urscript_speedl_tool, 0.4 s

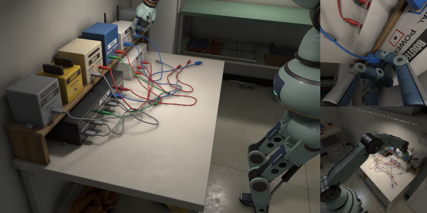R -86 415 1264, -35 93 15, -88 -38 28, 24, tips 0 28 101, 15 3 146, -16 7 149. Base. Camera 565, 2 54 84, 100 -4 0

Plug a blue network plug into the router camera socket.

speedl(in_tool([0.000, -0.001, 0.001, 0.00, 0.00, 0.00]), a=5)
rq_move(185)
set_thumb([0.000, 0.000, 0.000])
set_index([0.006, 0.014, 0.001])
set_middle([0.001, 0.003, -0.003])
set_base([0.000, 0.000, 0.000])
